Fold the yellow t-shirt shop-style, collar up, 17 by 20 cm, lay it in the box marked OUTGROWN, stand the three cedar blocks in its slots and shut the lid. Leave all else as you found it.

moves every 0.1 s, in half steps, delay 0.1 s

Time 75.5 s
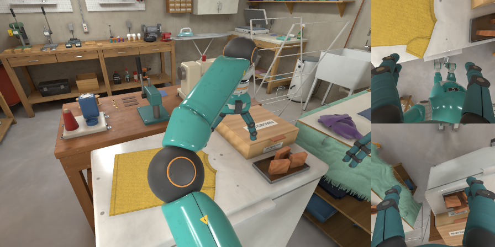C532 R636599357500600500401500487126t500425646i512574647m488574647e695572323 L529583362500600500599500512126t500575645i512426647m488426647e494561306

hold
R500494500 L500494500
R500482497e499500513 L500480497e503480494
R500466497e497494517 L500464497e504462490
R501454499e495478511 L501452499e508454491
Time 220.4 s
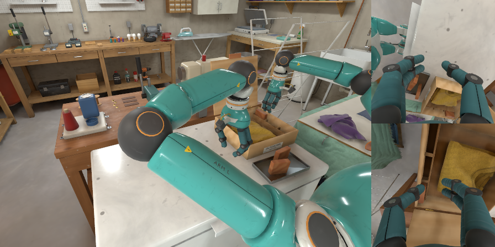C532 R601611460498600501425499434034t500474646i512525647m488525647e665565422 L534598370500600500433500575034t500526646i512475646m488475647e481550319

R499494446497466497500
R498498448499466499500
R496500446499466499500e515490493
R496500449497466500500
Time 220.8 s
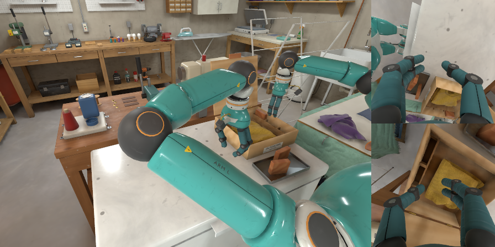C532 R601610448500600501444501417034t500474646i512525647m488525647e669564421 L534598370500600500433500575034t500526646i512475646m488475647e481550319

R496500452497466500500
R496500452500466500500
R496500452500466500500
R495500453500466500500
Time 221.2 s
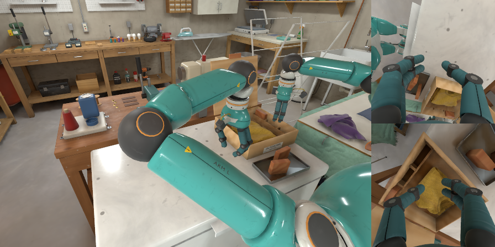C532 R600610437500600501467501406034t500474646i512525647m488525647e672563419 L534598370500600500433500575034t500526646i512475646m488475647e481550319

R495500453499466499500
R493500452497466500500
R493500452499466501500
R496500452500466500500
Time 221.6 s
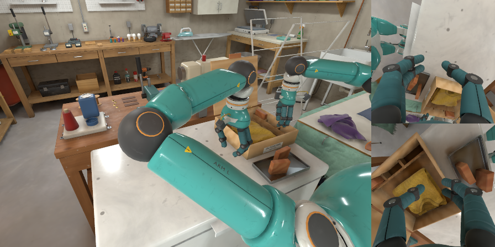C532 R599610427500600500492500400034t500474646i512525647m488525647e673563419 L534598370500600500433500575034t500526646i512475646m488475647e481550319

R496500449500466500500
R495502448499466499500
R496506446499466499500
R499514449500470500500e499496499
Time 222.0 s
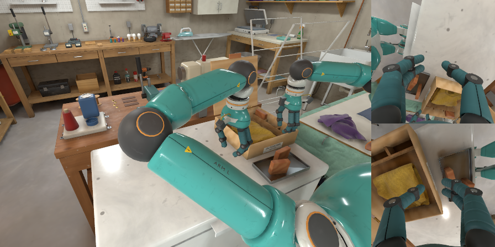C532 R598610416500600500518500402034t500474646i512525647m488525647e672562419 L534598370500600500433500575034t500526646i512475646m488475647e481550319

R498520453499472501500
R498522459499476501500
R498522465499478499500
R499518472499482499500
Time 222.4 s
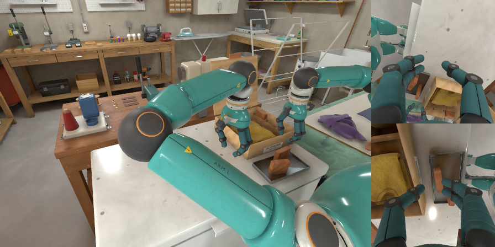C532 R598614406500600500537500407034t500474646i512525647m488525647e672563419 L534598370500600500433500575034t500526646i512475646m488475647e481550319

R500514477500488500500
R500510483500492500500
R498506490500494500500
hold
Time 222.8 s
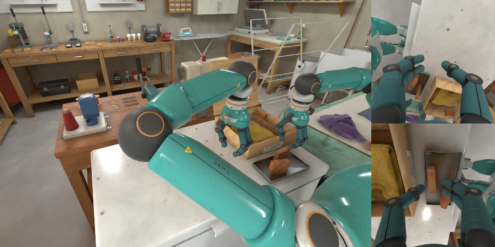C532 R598617401500600500546500411034t500474646i512525647m488525647e670563420 L534598370500600500433500575034t500526646i512475646m488475647e481550319

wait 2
R500502500
R500506500
R497514500500498500500
R494520500
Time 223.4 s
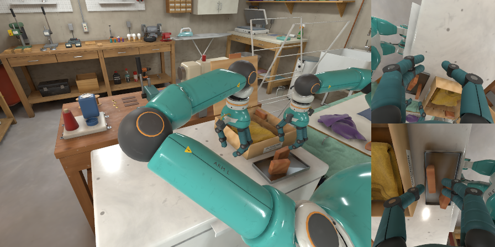C532 R598618401500600500546500411034t500474646i512525647m488525647e670564420 L534598370500600500433500575034t500526646i512475646m488475647e481550319

R494522500500496500500
R496522501
R497522500499498501500
R500522500500498500500
